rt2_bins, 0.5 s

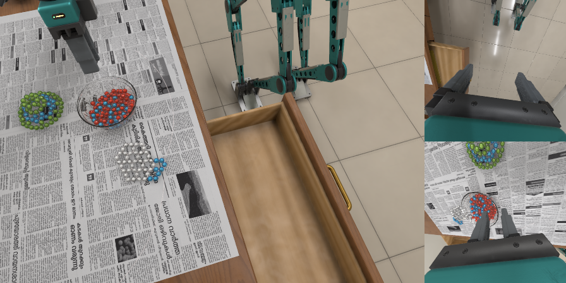R 346 -670 839, 28 0 -96, -96 2 -28, 28. L 402 -79 1053, 0 0 -100, 0 100 0, 94. Camera 753 -544 1253, -40 11 -91, 28 96 0

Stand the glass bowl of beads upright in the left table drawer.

0 133 134 106 128 128 128 178 128 128 128 128 128 128 0
